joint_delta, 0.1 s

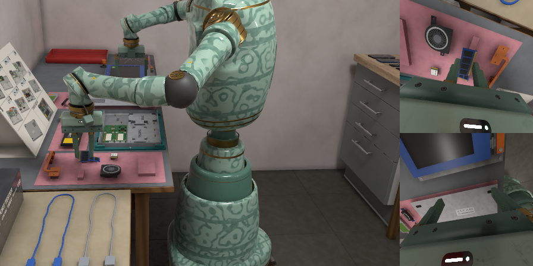R joints 38 79 -45 127 105 -102 -13, 349 -365 891, -1 -1 -100, -100 1 1, 110. L joints 61 58 -63 94 104 -105 -21, 486 363 861, 0 0 -100, 100 6 0, 29. Torso joints 318. Base. Camera 343 1557 1446, -15 -91 -40, -99 14 5

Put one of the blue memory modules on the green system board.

L508476477565498480588497 B500500500
